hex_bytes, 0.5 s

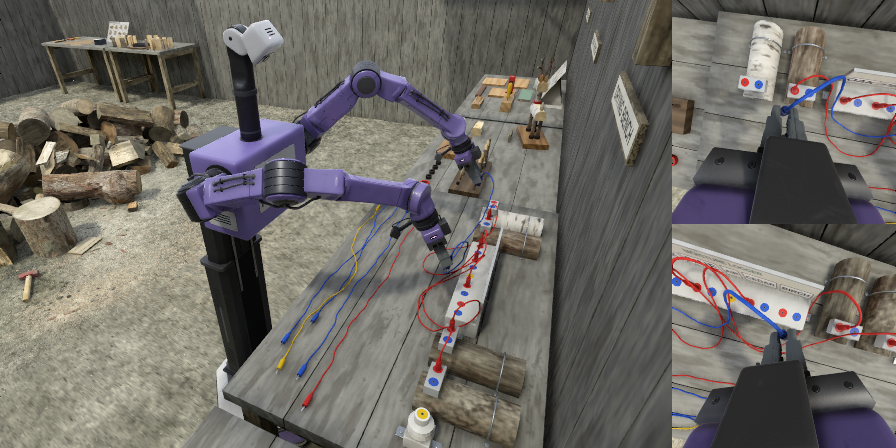R 279 680 885, 45 88 -11, -1 -12 -99, 11. L 482 649 1310, 50 86 -8, -43 16 -89, 12. Base. Camera 883, -1 53 85, 100 2 0

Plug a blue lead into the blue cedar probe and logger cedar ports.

80268EBDC8519A29A8FFB77BA13B567C593C5B1FFE800800800
